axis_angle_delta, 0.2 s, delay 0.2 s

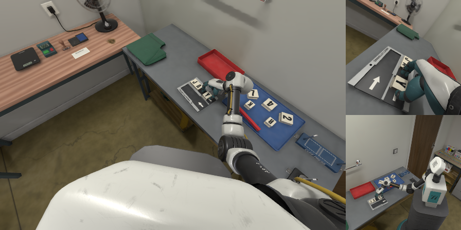R 565 -113 32, -3 21 -98, 71 69 13, 50, tips 15 15 124, 24 79 125, 7 80 126, -10 40 66, -21 39 59. Base. Head 10 62. Camera 69 8 683, 44 8 -90, 17 -98 -1

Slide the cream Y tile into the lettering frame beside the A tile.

position: 2.1 2.1 0.5; rotation: 0.69 -0.73 0.01 9.4; gripper: 4.9; thumb: 0.0 0.0 0.0; index: 0.0 0.0 0.0; middle: 0.0 -0.1 -0.1; ring: 0.0 0.0 0.1; little: 0.0 0.0 0.1
